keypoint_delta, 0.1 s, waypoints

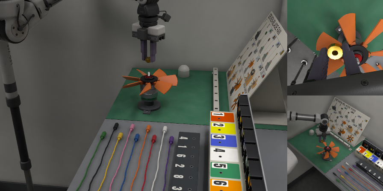R 11 454 1309, 0 100 0, 79 0 -61, 26. Base. Camera 1437, -1 42 91, 100 1 0

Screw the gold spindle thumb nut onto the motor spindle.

R500482445518500481480500518 B499499500
